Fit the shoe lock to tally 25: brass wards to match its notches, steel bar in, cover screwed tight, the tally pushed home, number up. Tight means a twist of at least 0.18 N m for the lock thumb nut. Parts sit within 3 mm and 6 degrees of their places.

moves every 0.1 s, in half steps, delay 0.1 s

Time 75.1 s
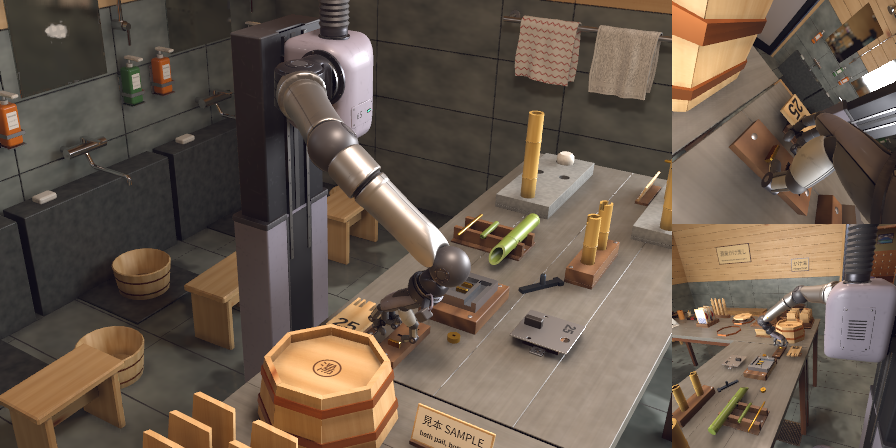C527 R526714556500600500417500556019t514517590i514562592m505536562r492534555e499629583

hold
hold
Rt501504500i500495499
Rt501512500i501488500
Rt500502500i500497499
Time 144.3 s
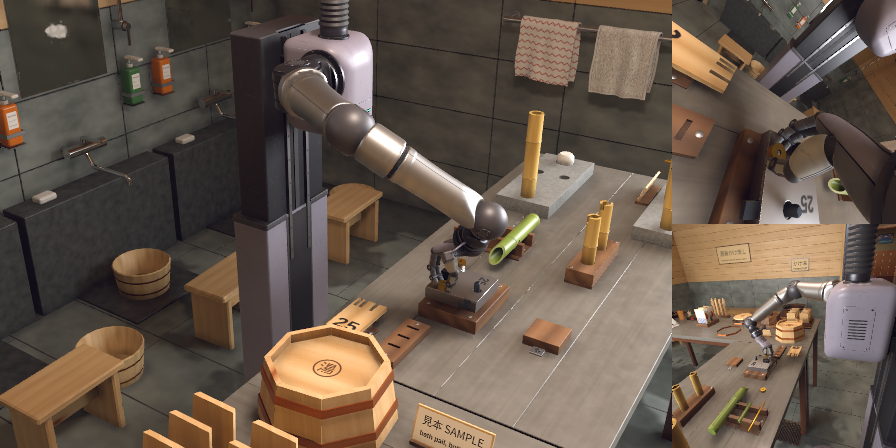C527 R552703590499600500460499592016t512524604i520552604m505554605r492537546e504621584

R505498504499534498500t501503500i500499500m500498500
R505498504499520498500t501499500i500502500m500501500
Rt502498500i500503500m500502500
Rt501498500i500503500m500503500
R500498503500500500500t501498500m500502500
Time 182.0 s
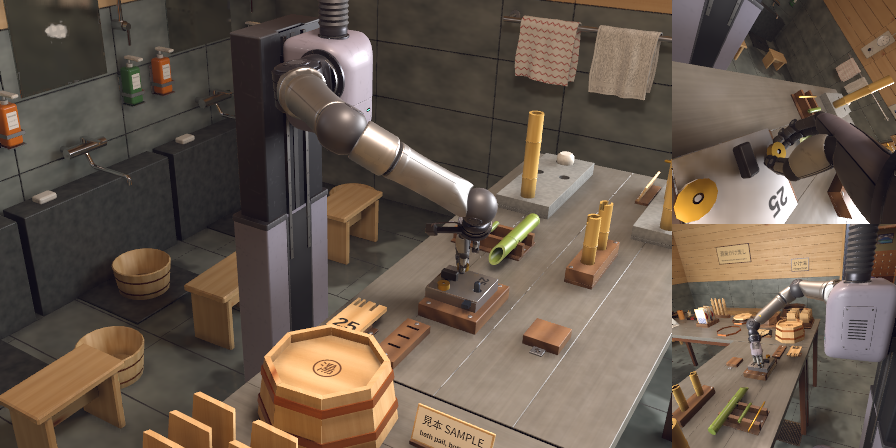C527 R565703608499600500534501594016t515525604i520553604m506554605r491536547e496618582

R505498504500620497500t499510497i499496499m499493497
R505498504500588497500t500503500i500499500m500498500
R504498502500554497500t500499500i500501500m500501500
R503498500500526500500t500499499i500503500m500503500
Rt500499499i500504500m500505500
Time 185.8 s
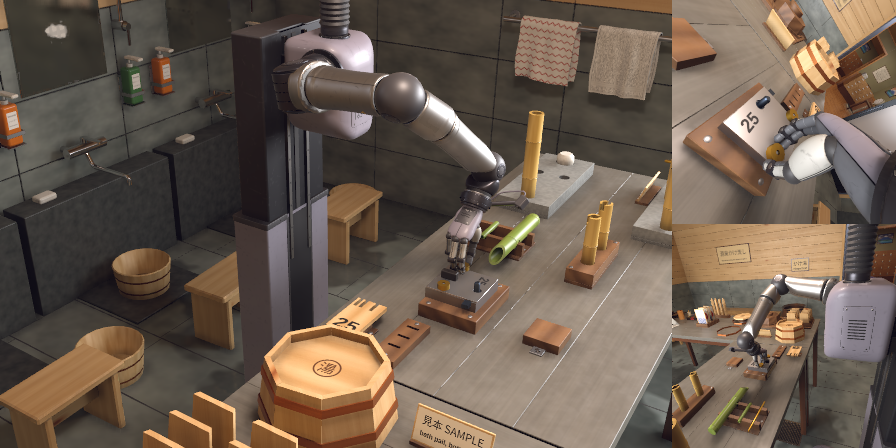C527 R565702608500600500457500410025t513520604i520559605m506557605r491534555e527608599

R500500503500350500500
R498498504500350500500
R498498504500350500500t499500500e431462467
R499500506500350500500
R499502506500350500500i500494500m500495500
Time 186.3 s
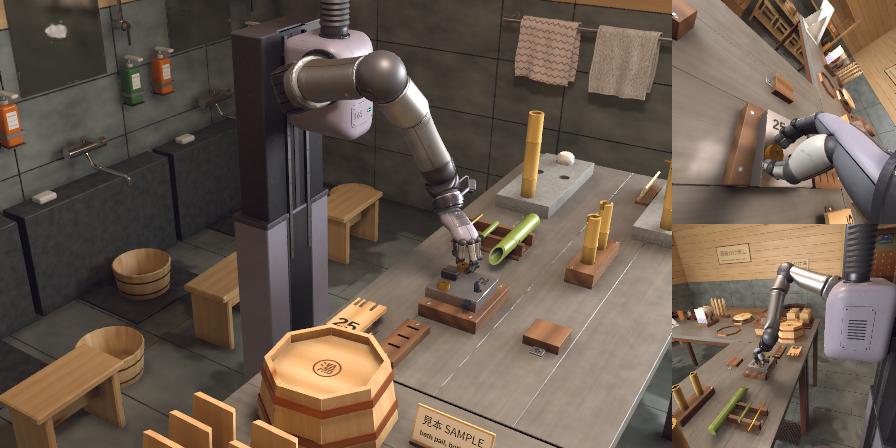C527 R565702608500600500562500422027t513520604i520559605m506559605r491534555e515599593

R498502504499350498500
R497502502499372498500m500495500
R494502499498418501500t501505499m500499499
Rt501511498i499497498m500497498r500500498
Rt501516496i499493497m499494497
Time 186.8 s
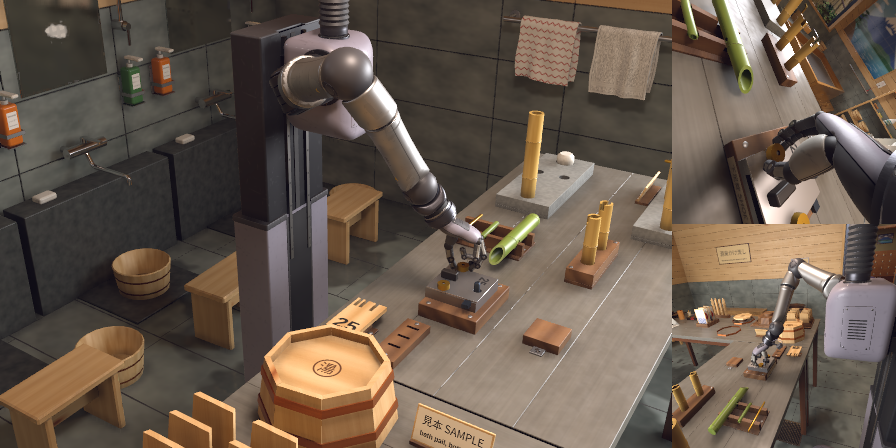C527 R565703608500600500600500500020t513522604i520554606m506555605r491534555e504597589

R500500503500498500500t501516496i498491497m499493497r500500498
Rt501509498i499494499m500495499r500500498
Rr500500498
R501498502500506500500i499493498r500500498
R502498503500546500500t501510497m500495498r500500498e514502505
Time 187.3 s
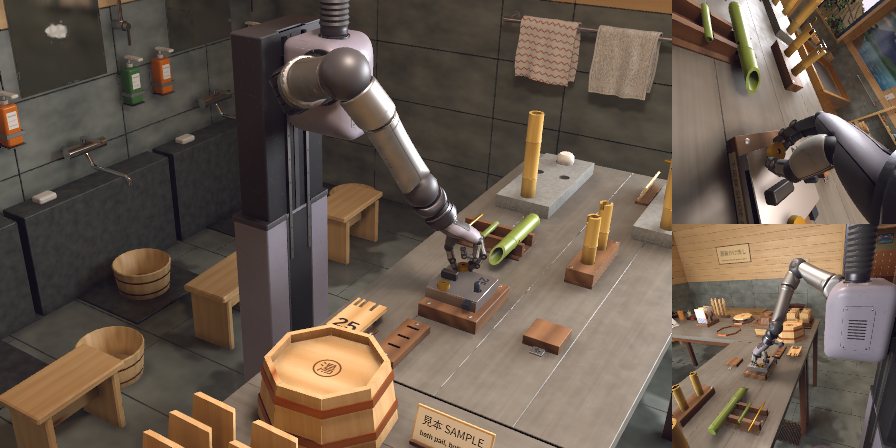C527 R565703608500600500600500502018t513524604i520554605m505554605r491534552e504597589

R504500502500594500500t501509498r500500498
R501500502500630500500t502511497r500501498
R501500502500644500500t503513496r500501498
R500500500498650501500t503516495i499494498m499495498r500501498
R500498500498652501500r500501498e576540536
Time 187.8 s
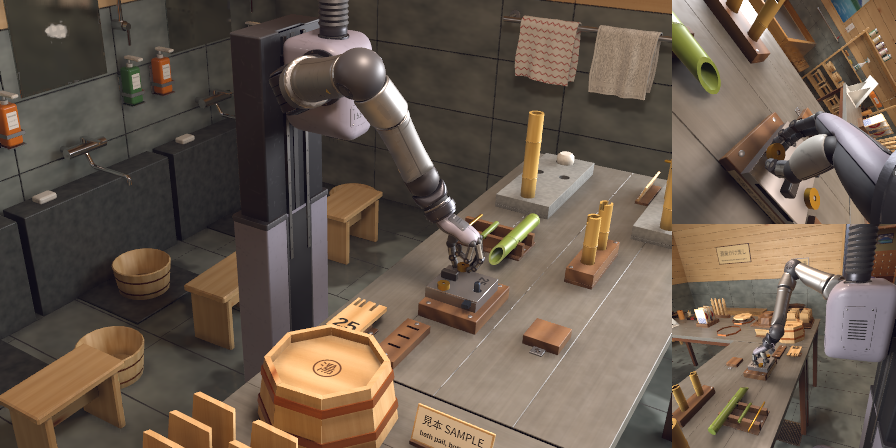C527 R565703608500600501574501433018t511523604i520553605m505553604r491535549e516600593

R500498500498652501500
R498498501498652501500m500495498r500501499
R500498503498652501500
R500498503498652501500
R500498503498652501500
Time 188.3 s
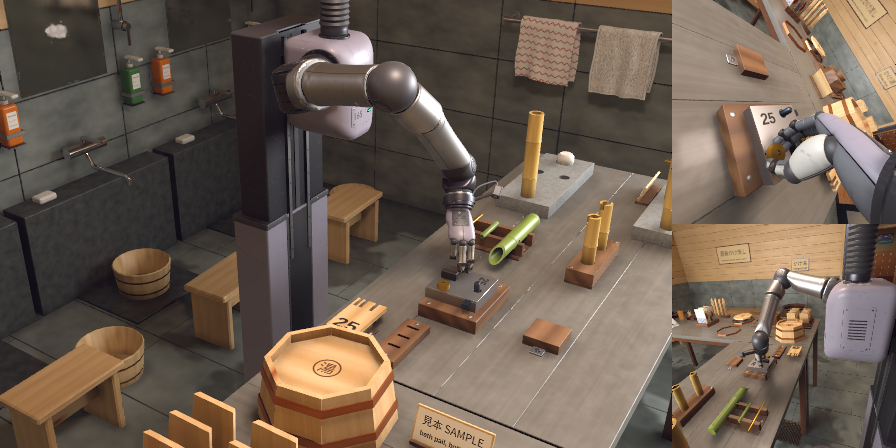C527 R565703608500600500483501401017t511523604i520553605m505553604r491536547e526607598

R500498503500652500500
R500498503500652500500
R500500503500652500500
R500500503500652500500
R500498503500650500500
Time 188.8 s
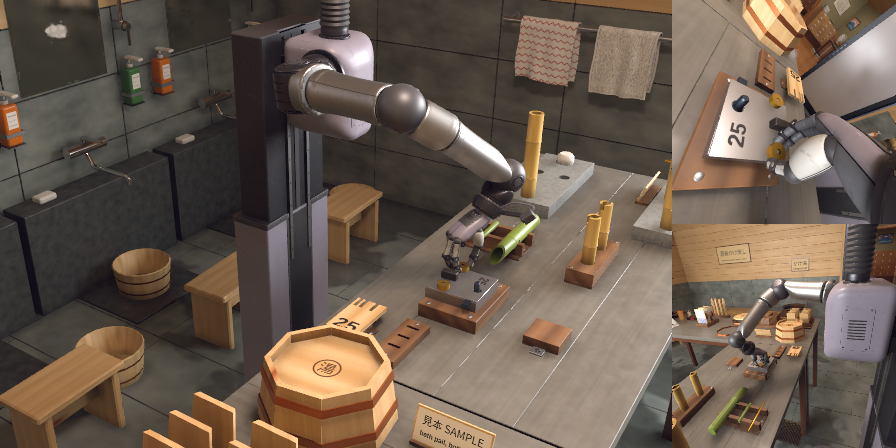C527 R565703608500600500404500473017t511524604i520554605m505554604r491536547e529618599

R500498503500650500500
R500498503500650500500t503509498i499494499m500496499
R500498503500650500500
R500498503500650500500t503510498
R498500501500650500500t503513497i499493498m500495498
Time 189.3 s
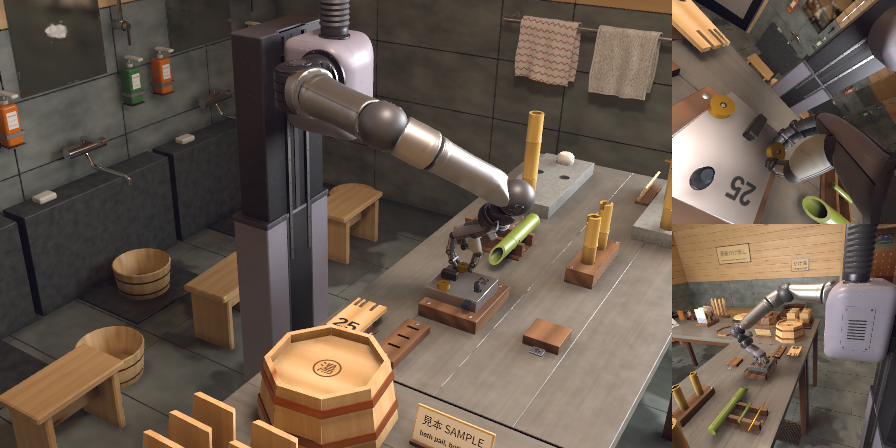C527 R565703608500600499433501575018t512524604i520554605m505554605r491536547e519622591

R498500501502650499500t503515496i499492497
R500500503503652500500m500494498
R500498503502650499500
R500498503502642499500
R501500504502628499500t502512496i499493498m500495498
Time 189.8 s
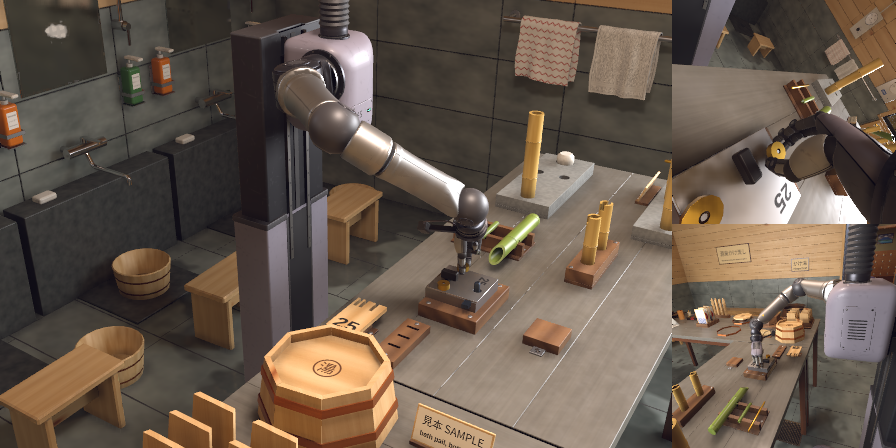C527 R565703608500600499548501588017t513524604i520554605m505554605r491536547e494617582

R501498504502598499500t501504499i499497499m500498499
R501498504502564499500t500499500i500501500m500501500
R500498503502534499500t501498500i500502500m500502500
Rt501498500i500503500m500503500
Ri500503500
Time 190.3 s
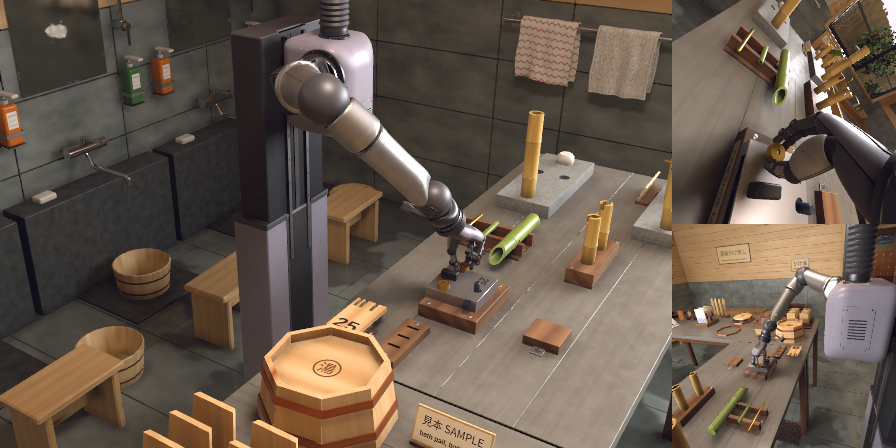C527 R565703608500600501588500548021t512521604i520555605m505555605r491536547e495606583

hold
Rm500501500r500499502
Ri500501500m500501500r500498505
R502498503498480501500t500499500r500498506
R502498503498440501500r500499505e474562485
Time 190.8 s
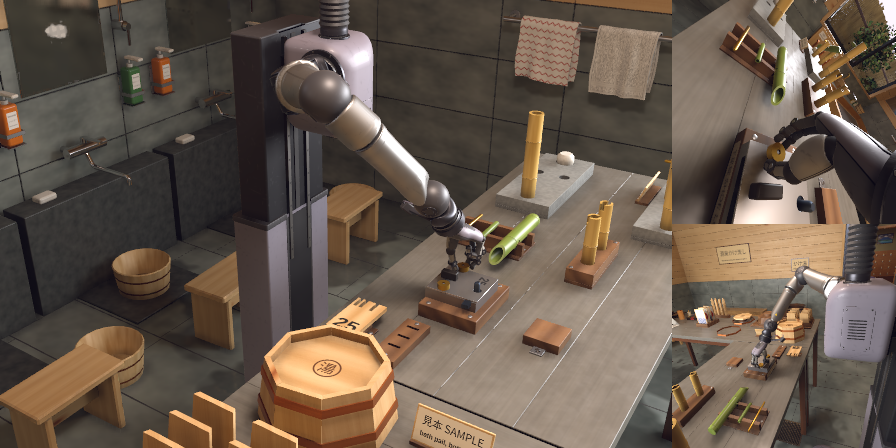C527 R565703608500600501588500548024t512521604i520558605m505558605r491535550e495606583

R500496500498400501500r500500503
R498494497500372500500m500501500
R499492498502358499500r500500501
R500494503503352500500
R501496504503350500500r500500501
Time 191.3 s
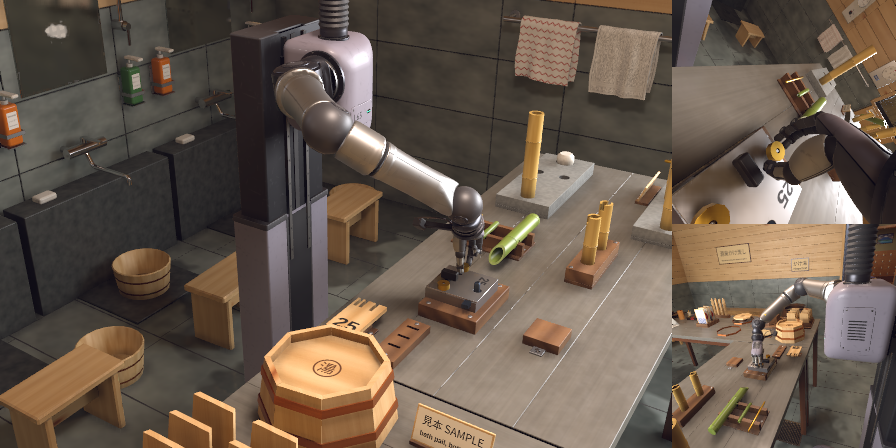C527 R565703607500600499528501596026t513520604i520558605m505559605r491534554e497619582

R501496504503348500500
R500496503501348502500
R498498504500348500500
R498498501498350501500e582486554
R498498501498350501500
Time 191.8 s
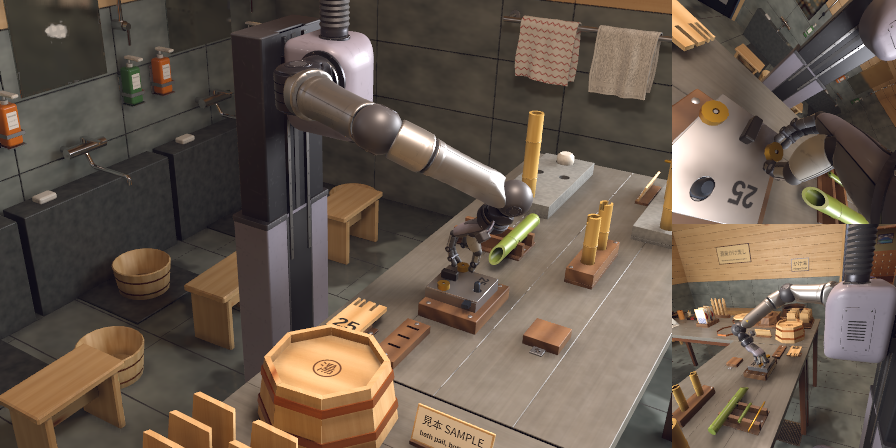C527 R565703608501600500419500558026t513520604i520558605m505559605r491534555e522623593

R501496502498350501500
R500498503498348501500
R500498503498350501500
R500498503500350500500
R501496502500350500500
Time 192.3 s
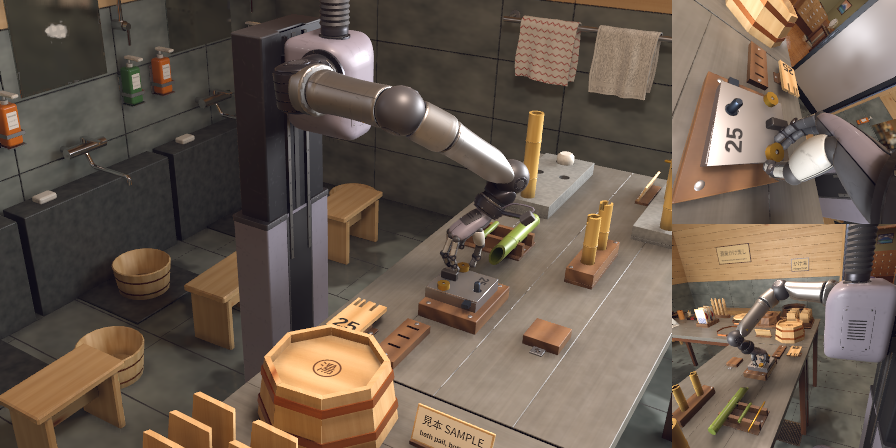C527 R565702608500600500407500462026t513520604i520558605m505559605r491534555e529618599

R501498502498350501500
R500498503498350501500
R498498501498350501500m500501501
R498498501500350500500m500502501
R498498501500350500500m500502501
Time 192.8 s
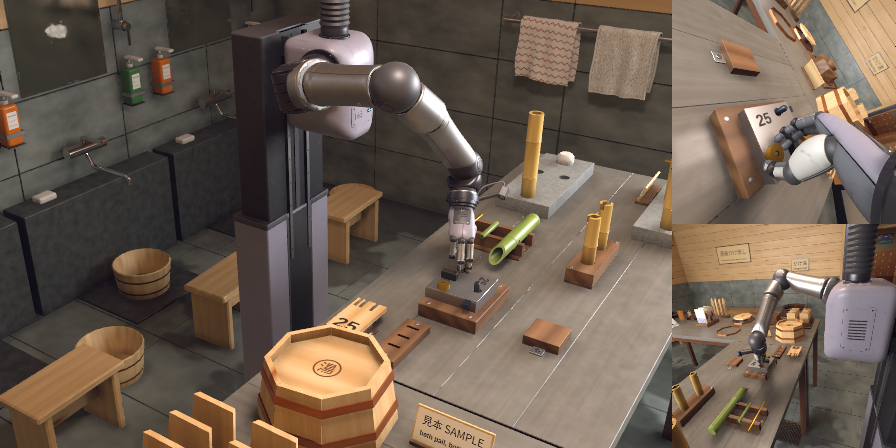C527 R565702607500600500505500400026t513520604i520558605m505558605r491534555e524604598

R499498506500350500500
R499500506500350500500e423468463
R499502506500350500500t500499500i500496500m500495500
R498502504500350500500
R497502502500360500500i500496500m500495500
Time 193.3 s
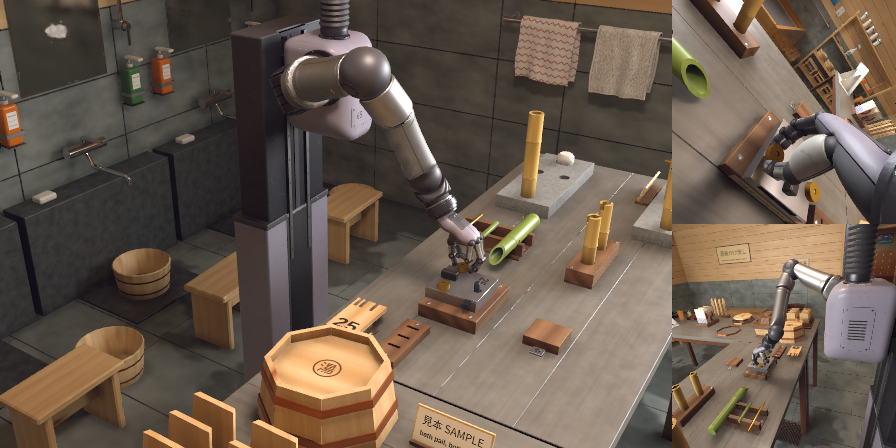C527 R565703608500600501592500460024t513519604i520556605m505556605r491534555e509597591

R496502501498402501500t500501500i499500500m500499500
Rt500507499i499499500m500498499
Rt501514497i499495498m500494497r500500498
Rt502520494i499490497m500491496
Rm500491496r500500498
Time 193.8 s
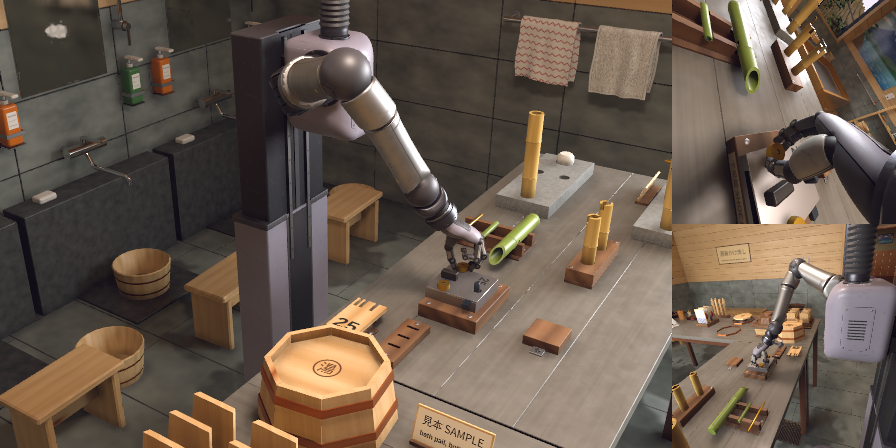C527 R565703608499600500600501502017t513524603i520554605m505554605r491534553e504597589

Rt501511497i499493498m500493498r500500498
R501498502502530499500r500500498
R502498503502574499500r500500498e527502510
R502498503500614500500t501512497r500500498
R501500502498634501500t502514496r500500498
R498500501498640501500t504516495m499493497r500501498e577524533
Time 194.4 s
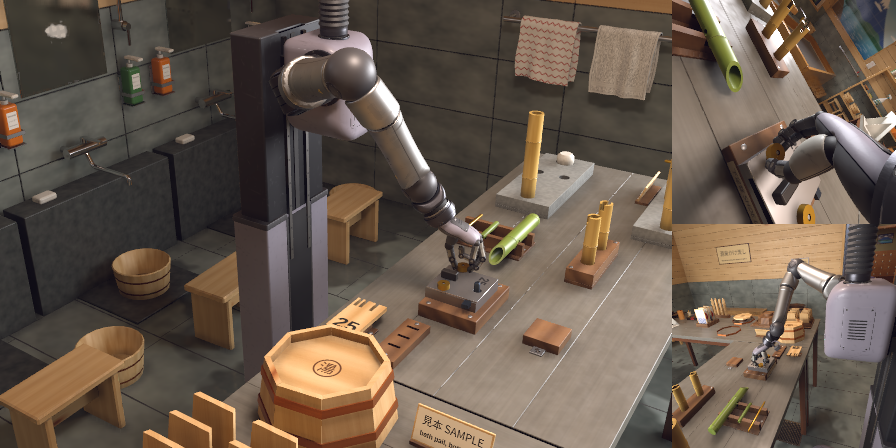C527 R565703608500600501595500468017t511523604i520553605m505553605r491534551e508598590

R498500501498642501500t504519494i499493498m499492496r500501498
R498500501498642501500t505520494r500501498
R500498503498644501500i499492498r500501498e559544529
R500498503498644501500t504519494
R500498503498644501500
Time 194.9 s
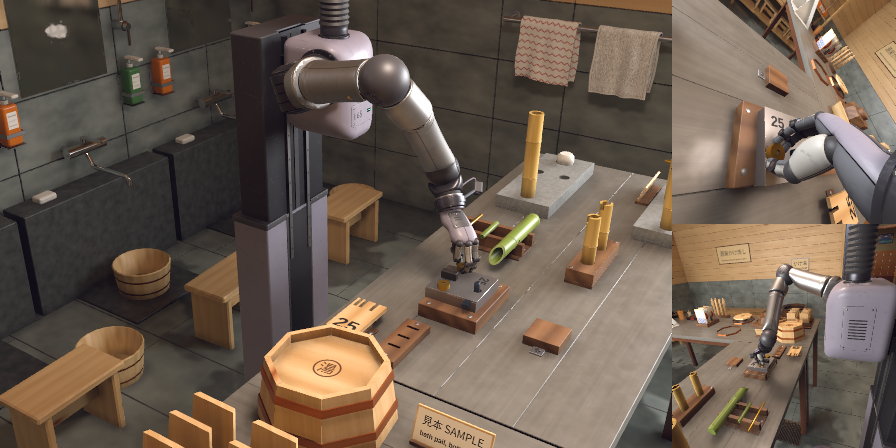C527 R565703608500600500510500401016t512524604i520553605m504552604r491536547e525606598

R500498503500644500500
R500500503500644500500
R501500502500644500500
R501498502500642500500
R500498503500642500500
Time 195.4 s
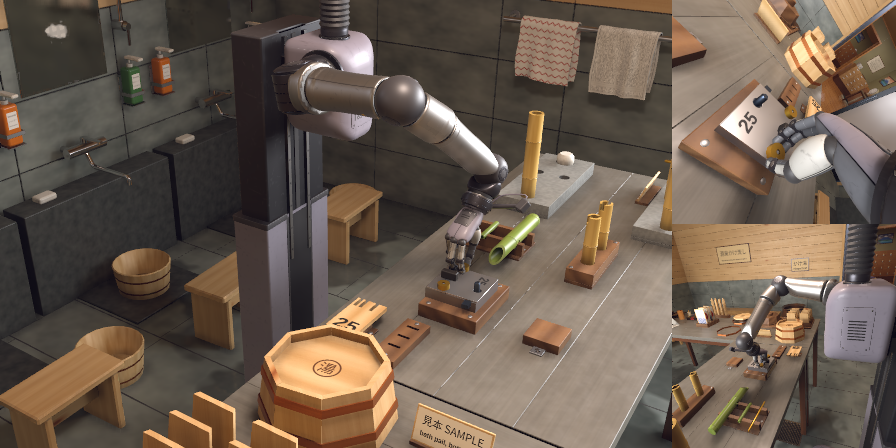C527 R565703608500600500418500442016t512524604i520553605m504553604r491536547e529616600

R500500503500642500500
R500500503501634502500
R501498502501620502500t504518494i498490497
R501498502500604500500
R498500501500592500500t504515495i498492497m501493498
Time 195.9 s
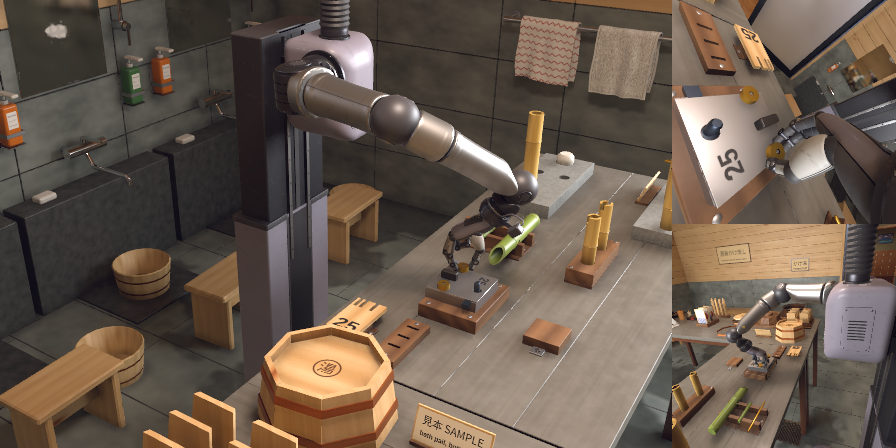C527 R565703608500600500407500536016t512524604i520554605m504553604r491536547e525622595

R498498501500582500500t504513496m501494498
R500498503500576500500t505515495
R500498503500568500500t507517494i498492497m499492497
R500498503500560500500t507518494
R500498503500544500500t504509498i499496499m500496499
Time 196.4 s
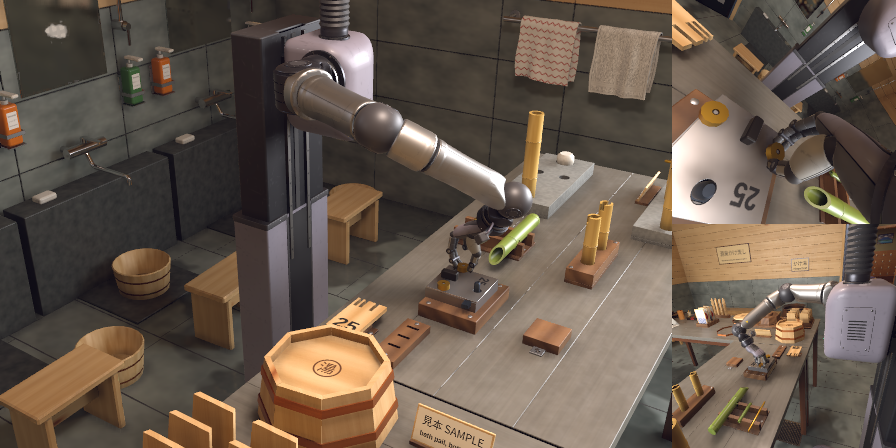C527 R565703608500600500442500582016t510524603i520553605m505553605r491536547e517623590

R500498503500530500500t501500500i501500500m501500500
R500498503500516500500t501498500i500502500m501502500
R500500503500508500500t502497500i500503500m500503500
hold
hold
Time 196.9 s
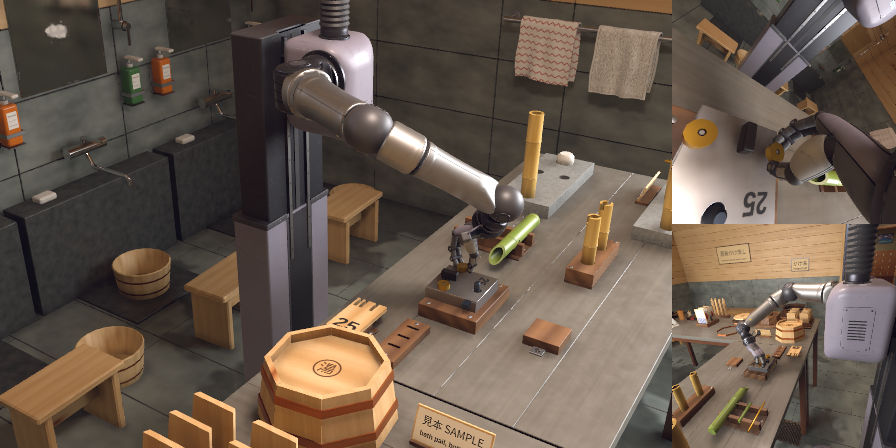C527 R565703608500600500457500590021t509522603i520555605m506556605r491536547e514623588

R498498501i500501500
hold
R501498502499490498500
R501496502499448498500m500501500r500500501
R501496502500404500500t501500501i500501501r500499504
R500498503498372501500t502499501m500502500r500498505
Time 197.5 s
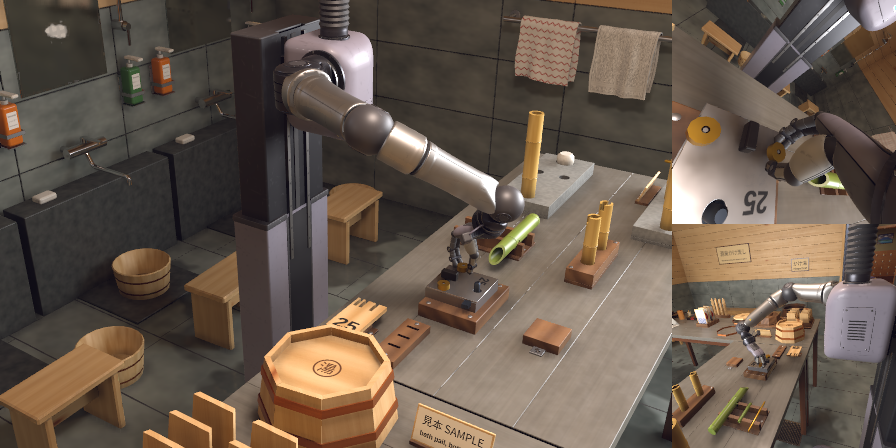C527 R565703608501600500444500583024t510521603i520557605m506557605r491536547e518623591

R501500502498372501500t502503501i500496500m499495500r500498507
R501500502498410501500t502505501i500494500
R501498502500454500500t501505500i500494500
R498498501500484500500i500499500m500500499
Rt501511497i499494498m500494498
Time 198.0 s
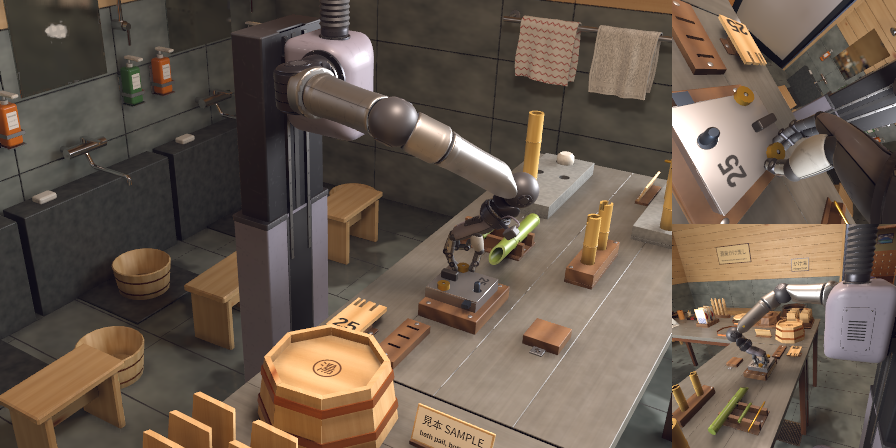C527 R565703608500600500405500530019t512523605i520554606m505555606r491534555e526622596

Rt502521492i498490496m500489495r500500498
Rt503528488i498486495m500486494
R500498503r500500497
Ri498486495m499486494
Rt502526489r500500498
Rr500500498
hold
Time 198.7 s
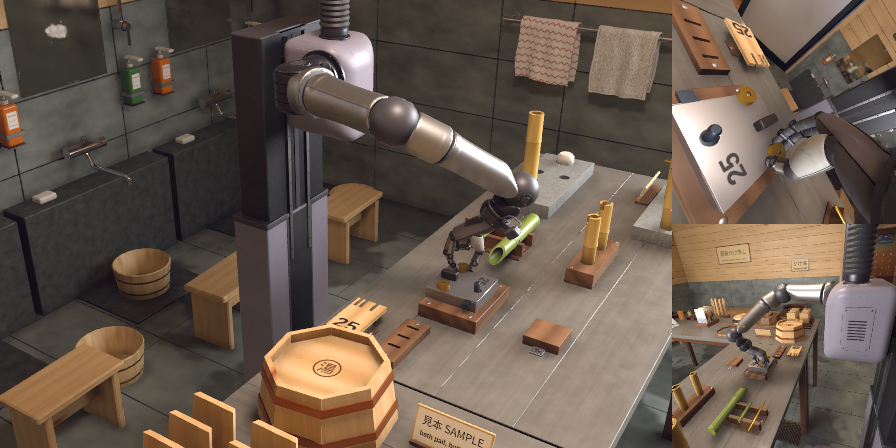C527 R565703607500600500404500528015t513525604i521552605m504554605r491534552e526622596

Rt501526489m500486494r500500498
R500498503500506500500
R500498503500516500500r500501498
R500498503500524500500
R500498503500528500500
R500498503500528500500r500501499
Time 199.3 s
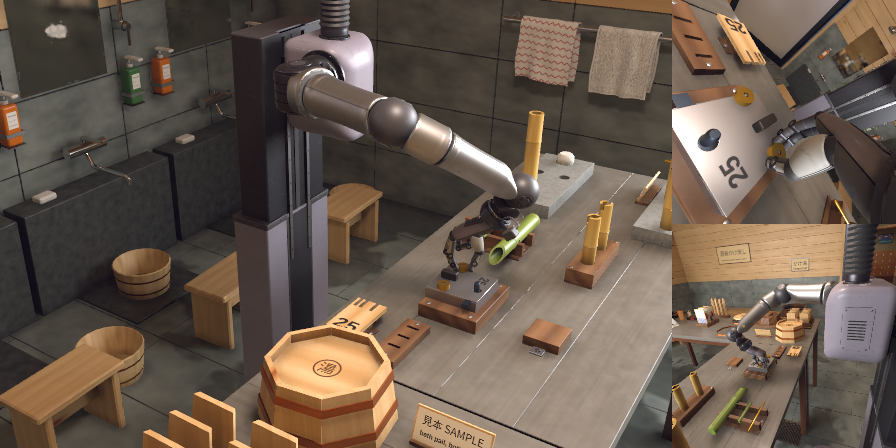C527 R565703607500600500407500537015t512525604i521552605m505554605r491535548e525622596

R499498506500530500500
R499498506500530500500
R501498504500530500500
R501498504500528500500t507527489i497489496r500501499
R502498506499530498500
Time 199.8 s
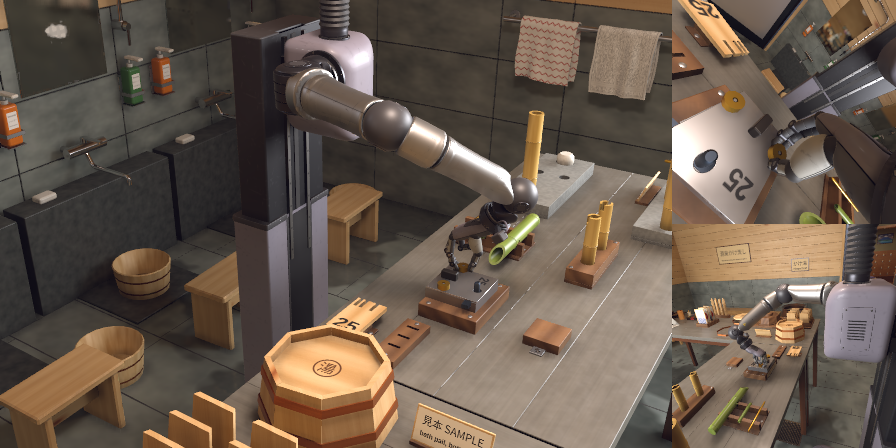C527 R564703607500600500417499556015t508525604i521550605m505555606r491536548e523623594

R502498506499530498500m499484493
R502498506500530500500
R502498506500530500500t510527489
R502498506500530500500
R502498506500530500500
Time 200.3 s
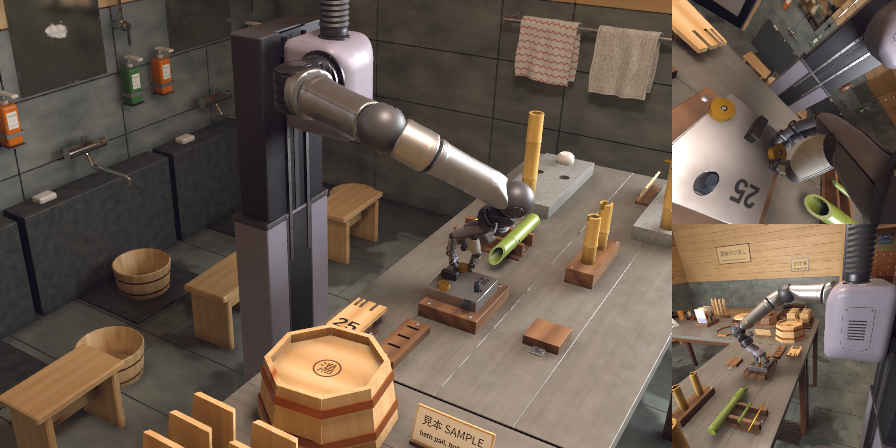C527 R564703607499600500431500572014t507526604i521550605m504555606r491537547e520623592

R502498506500530500500t512526489i497489495
R502498506499524498500
Rt513526489
hold
R502496506500504500500t514527489
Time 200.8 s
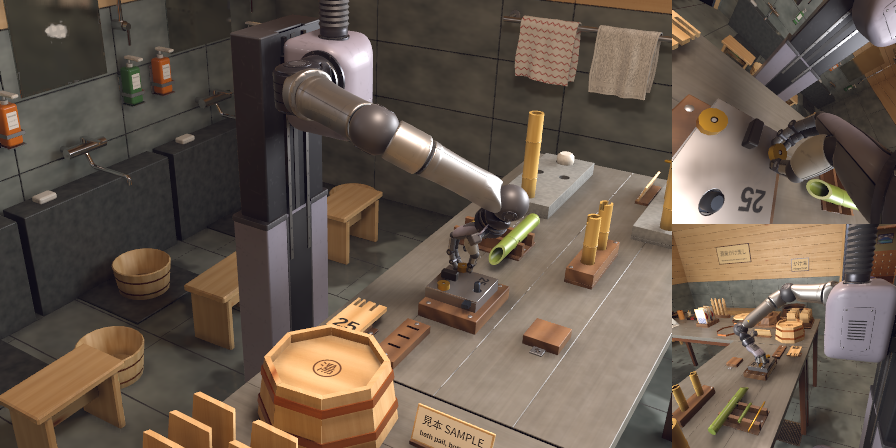C527 R564703607500600500443500582014t507526604i521550604m504555605r491537547e517623590

hold
Rt515527488i497488495
Rt511520493i498492497m500488495
Rt503506499i499498499m500496499
Rt499499500i500501500m500501500
Rt499498500i499502500m500502500
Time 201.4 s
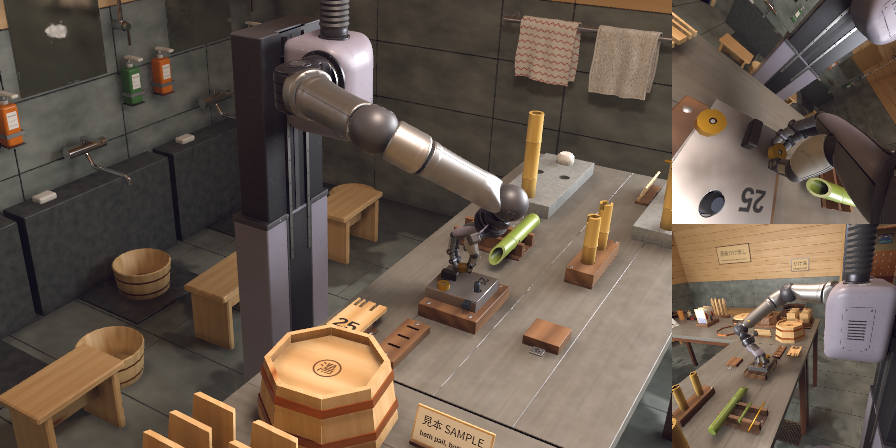C527 R564703607499600500444500583015t507525604i522551605m504555606r491537547e517623590

Rt500497500i499503500m500504500
Rt501496500i500504500m500504500
Rt503495500i499506500r500499504
Rt504497500i499506500m501501499
Rt504498500i499504500r500499504
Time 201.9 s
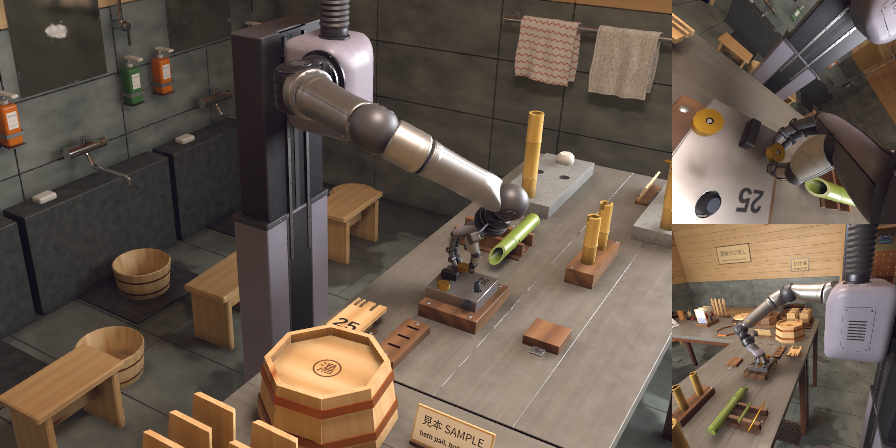C527 R565703608500600500445500583025t508520604i521556605m504559606r491536547e517623590

Rt503500500r500499504
Rr500499504
Rr500499504
hold
hold
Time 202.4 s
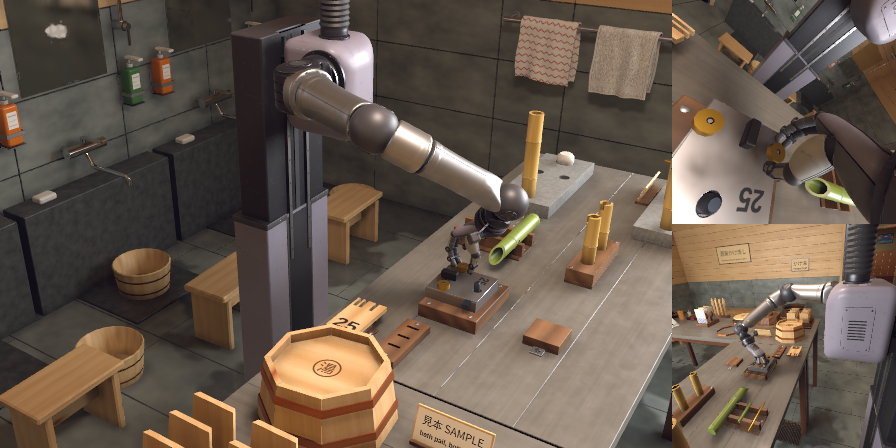C527 R565703608500600500445500583028t512519604i520560605m505559605r491534555e517623590

R500488503t501498500i500501500m500502500
R498478501500496500500
R492470489500486500500
R481468474500470500500
R467474452500444500500
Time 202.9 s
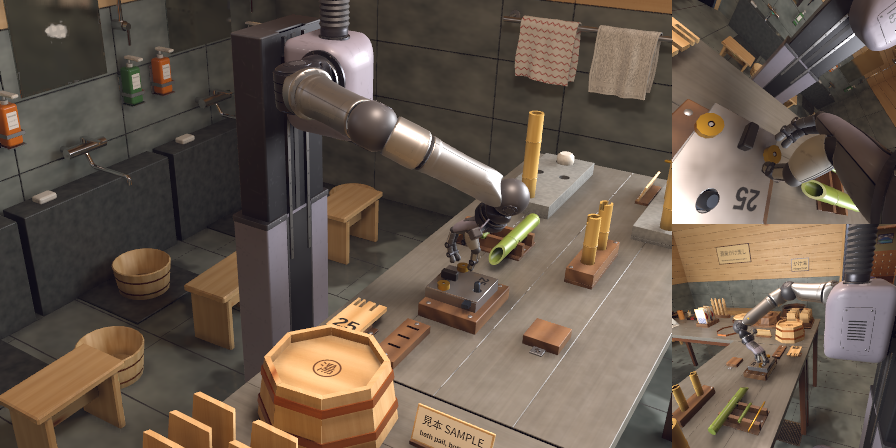C527 R563699606500600500438500579031t513517604i520561605m505561605r491534555e516621589

R455478436500422500500
R451488430500414500500
R454498434500420500500
R465508449498442501500
R476516468498464501500
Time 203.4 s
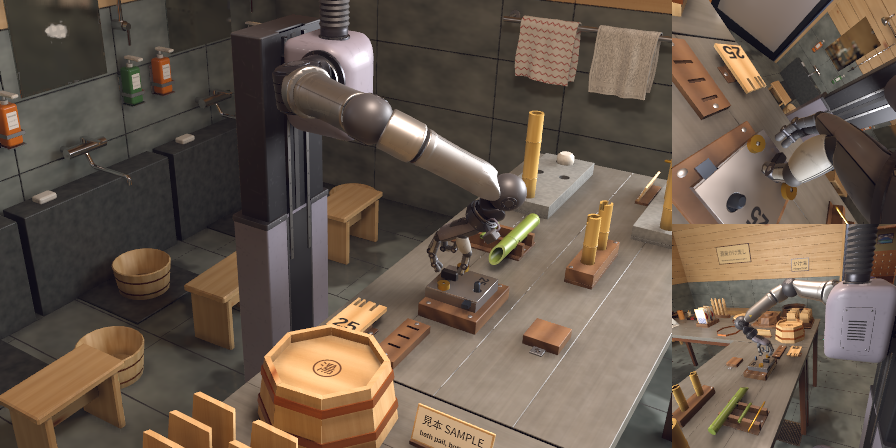C527 R554697592500600501406500535032t513517604i520561605m505561605r491534555e514617588

R488512484498482501500
hold
hold
hold
R500506503t500501500
R500514503t500506500i499498500m500498500r500500499
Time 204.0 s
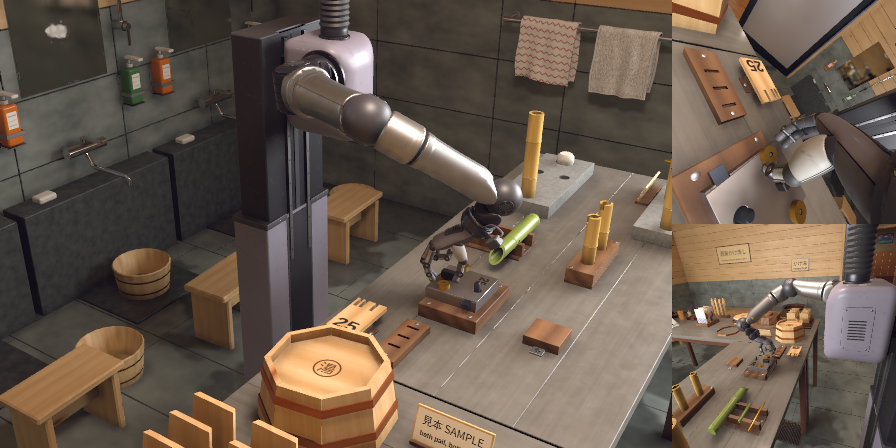C527 R553699590500600500404500528032t513517604i520561605m505561605r491534555e514618588

R500520503t500500501i500501500m500501500r500499500
R501522502t500505500i500498500m500498500r500500499
Rt500498500i500501500m500500501r500500501
R500506503
hold
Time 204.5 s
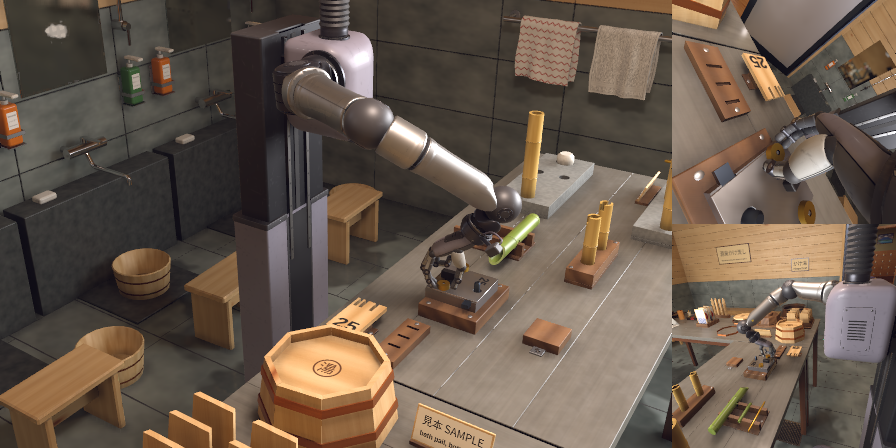C527 R553703590500600500404500528028t513520604i520560605m505560605r491534555e515620589

Rt500504500i500497500m500495499
Rt500511500i500489500m500489499
Rm500494499
Rt500499500i500495500m500498500
Rt500506498m500497498
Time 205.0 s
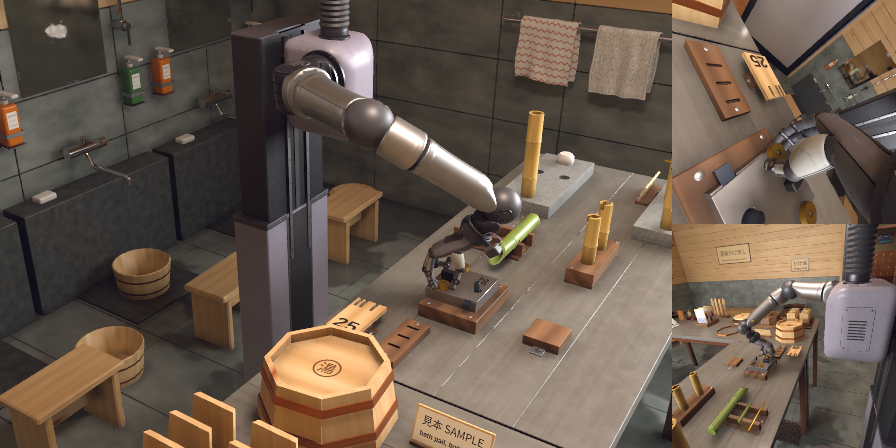C527 R553703590500600500404500528019t513523605i520554606m505555606r491534556e515620589

Rt502518494i499494498m500491497r500500498
Rt502525491i498491496m500489495
Rt502523492i498491497m500489496r500500497
Ri498491497
R500498503r500500498
Rt503522492r500500498
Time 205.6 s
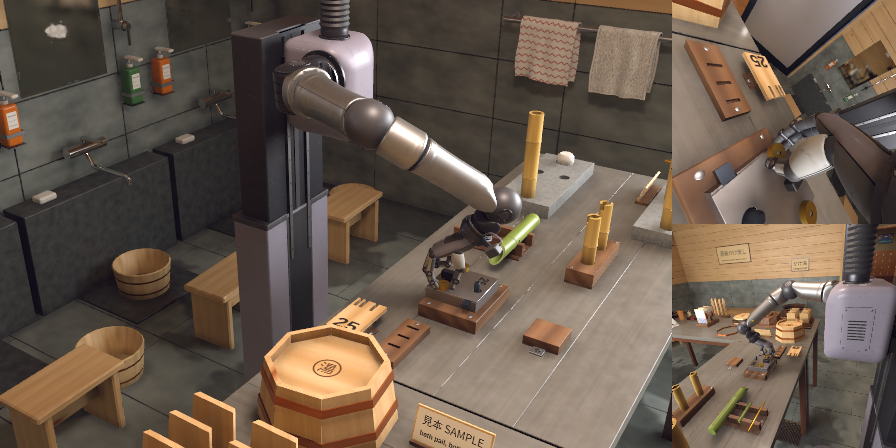C527 R553703590500600500404500528017t512524604i520553605m505554605r491534552e515620589

Rr500500498
hold
R500498503500506500500r500500498
R500498503500516500500
R500498503500524500500
R500498503499528498500t503523491i498489496m499488495r500501498
R500498503499528498500t505526490i498488496m499486494
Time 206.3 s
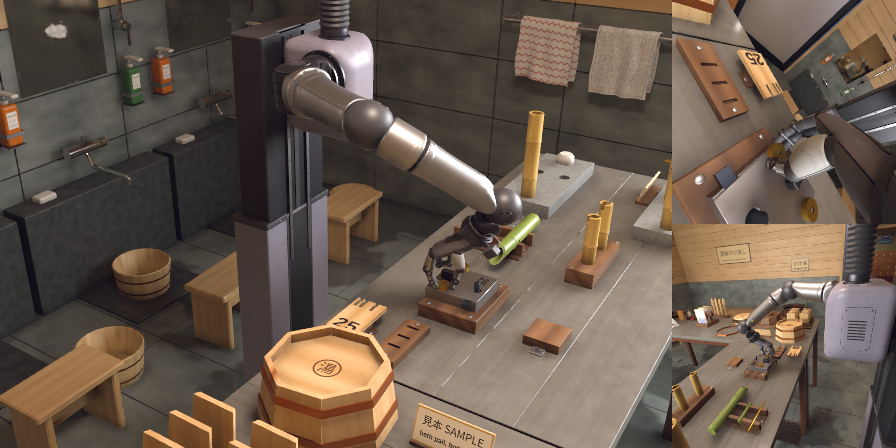C527 R553703590500600500407500536017t511525604i520553605m506554605r491534549e514621588

R500498503500530500500t506528488i498486495m499485493
R500498503500530500500t507530487r500501499
R500498503500530500500
R500498503500530500500t509530487m499485493r500501499
R500498503500530500500
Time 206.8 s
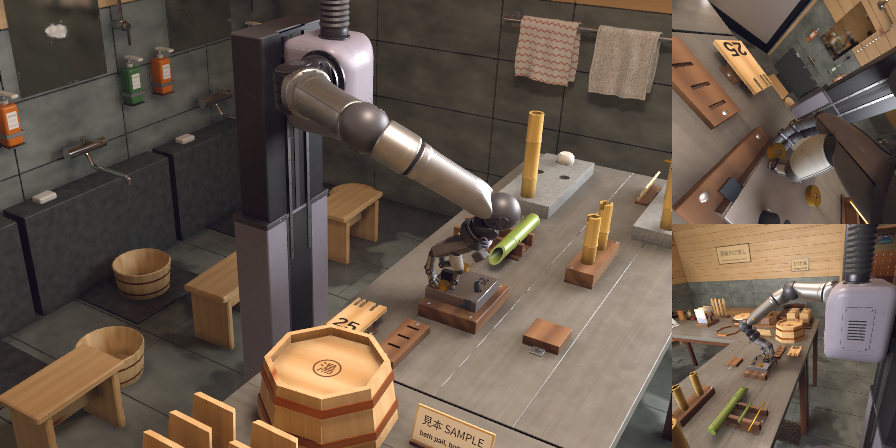C527 R553703590500600500417500555015t508525604i521552605m505554605r491536547e512622587

R500498503500530500500
R498498504500530500500t512530487
R499498506499524498500
R501498504499516498500
Rt515530486
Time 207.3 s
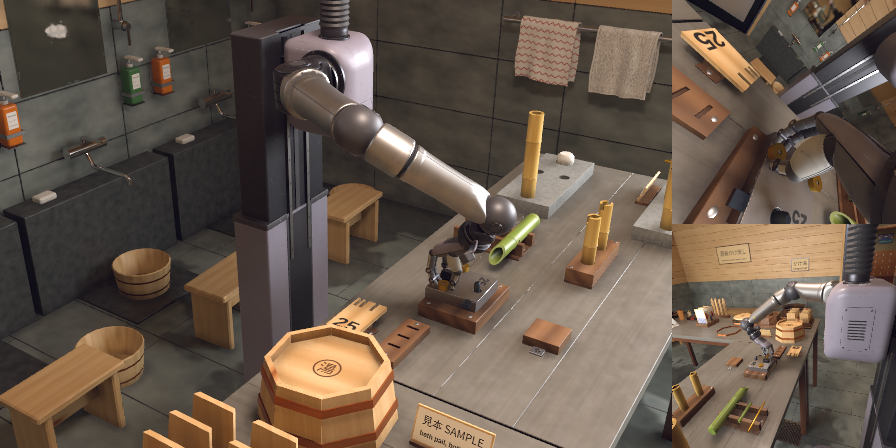C527 R552703590500600500429500571015t507525604i521551605m504554605r491536547e509622586

hold
hold
R502498506500512500500t507529487i497488495m501484493
R502498506500522500500
R502498506500530500500
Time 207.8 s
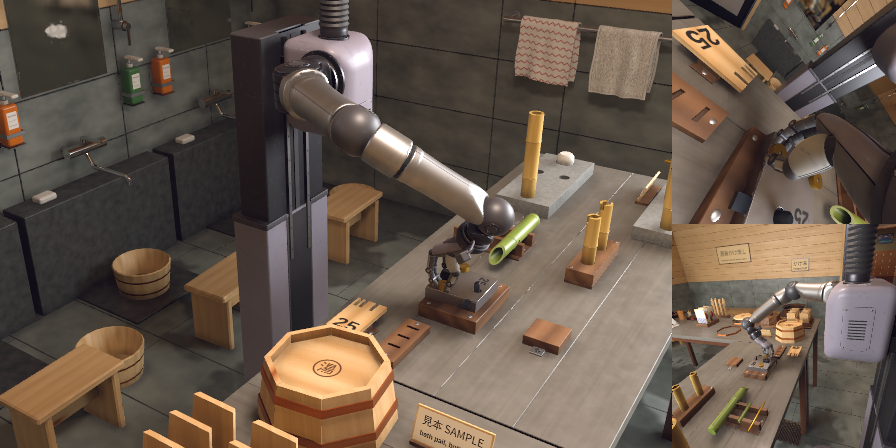C527 R552703589500600500433500574014t516526604i520551604m504554605r491536547e508622586

R502498506500530500500
R502498506500522500500
hold
Rt505529487i497490496m499482492
hold
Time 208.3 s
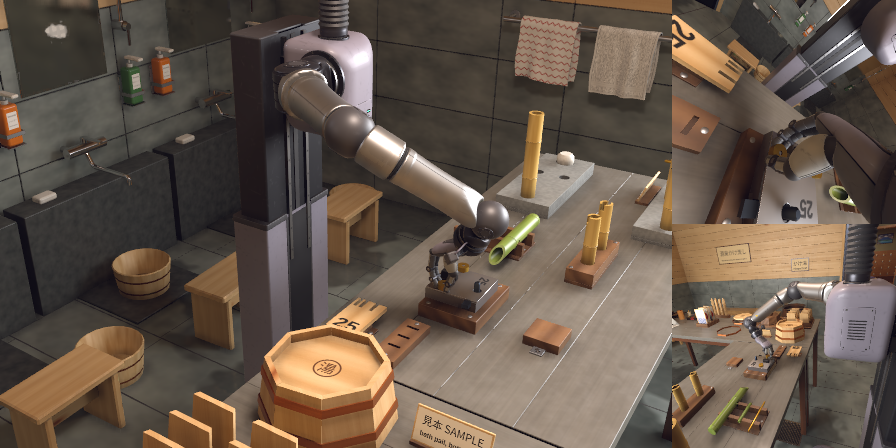C527 R552703589500600500445500584014t514526604i520550604m506555606r491536547e506622585

hold
Rt503515495i499495498m499491496
Rt501500500i501500500m499500500
Rt500499500i501501500m500501500
R504498505t500498500i500503500m500503500
Rt500498500i500503500m500504500
Rt500495499i500506500m500505499r500499502
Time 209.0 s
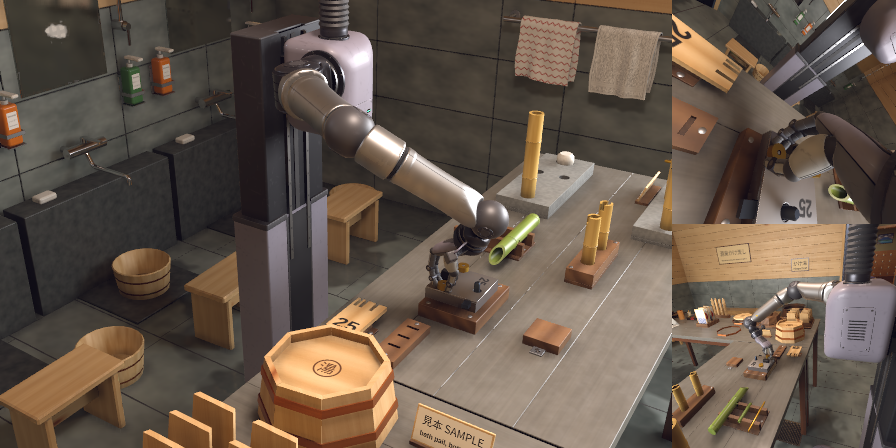C527 R552703590500600500446500584020t514522605i521553605m506557606r491536547e506622585

Rt499495500i499507501m500502500r500498505
Rt499497500i499506501r500498506
Rt499500500i499502500r500499505
Rr500500504
Ri500499500
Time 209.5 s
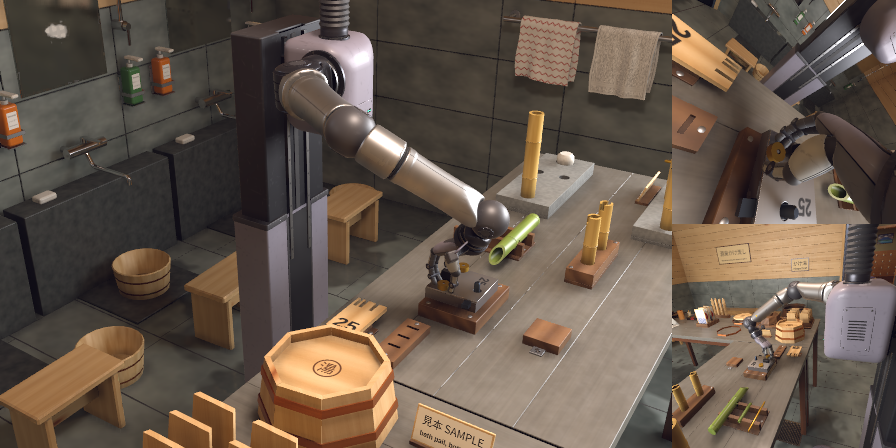C527 R553703590500600500446500584029t513518604i520560605m506560606r491534553e506622585

hold
hold
R500496503500460500500t500502500m500498499
R500496503500422500500t500507499i500497499m499496498r500500499
R501496502500392500500t500502500i500499500m500498500r500500501
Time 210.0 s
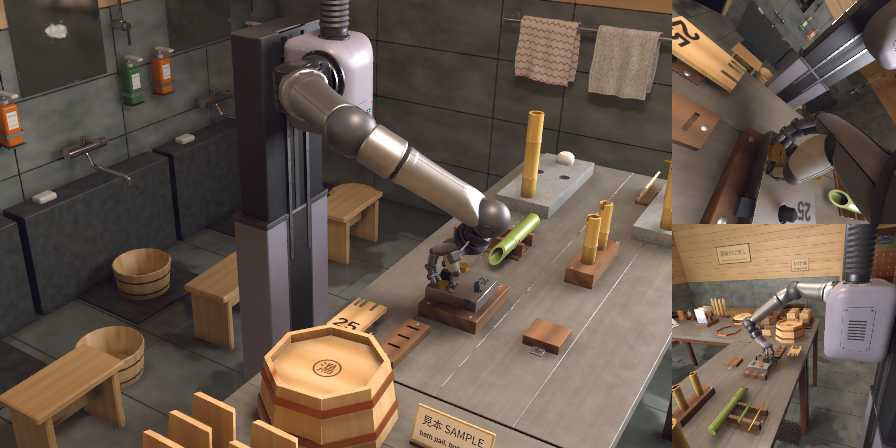C527 R552703590500600500431500572025t513521604i520559605m506558605r491534555e509622586

R501500502500390500500t501506499i500496499m500497499r500500499
R501500502500420500500t501515496i499492498m500493498r500500498
Rt502526490i499487496m499488495
R500498503498484501500t502528488i499487496m499486495r500500498
Rt502528487i498486495m499485494r500500498
